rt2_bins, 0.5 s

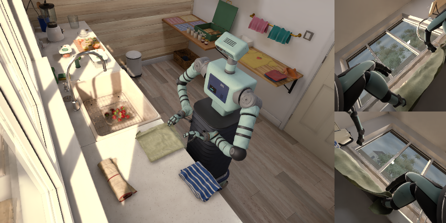R 362 -96 918, 81 21 -54, 53 13 84, 20, tips 13 24 104, 17 55 105, 4 57 105. L 338 76 934, 86 -24 -44, -42 12 -90, 68, tips 12 1 105, 17 -79 105, 3 -79 105. Base. Camera 1006 820 2063, -41 -62 -67, -86 51 6

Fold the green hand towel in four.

0 125 127 124 128 128 128 240 128 131 128 128 122 128 128 122 128 127 126 119 128 128 128 8 128 132 128 128 125 128 128 125 128 128 128 128
